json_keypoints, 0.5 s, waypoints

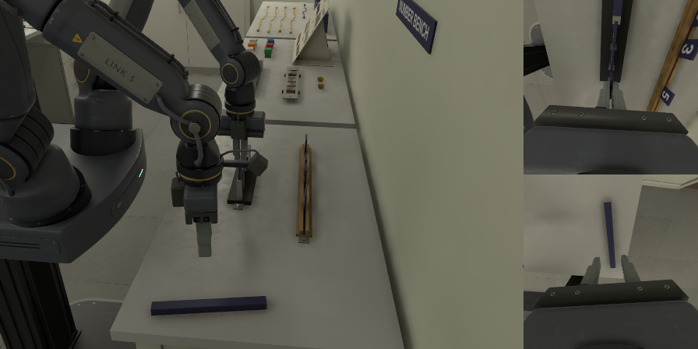R 408 -279 158, 0 0 -100, 18 -98 0, 38. L 417 91 108, 0 0 -100, 100 0 0, 4. Base. Camera 547 -859 628, -7 86 -50, 100 9 2
{"right": {"points": [407.4, -279.7, 277.8, 402.5, -250.8, 157.9, 412.9, -307.8, 157.8]}, "left": {"points": [417.4, 91.0, 228.0, 428.8, 91.3, 107.9, 405.0, 91.2, 108.0]}, "base": [0.0, 0.0, 0.000]}

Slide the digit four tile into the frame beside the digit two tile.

{"right": {"points": [407.2, -279.7, 277.9, 402.3, -250.8, 158.0, 412.7, -307.9, 157.8]}, "left": {"points": [418.0, 90.8, 196.6, 427.3, 91.1, 76.6, 407.3, 91.0, 76.7]}}
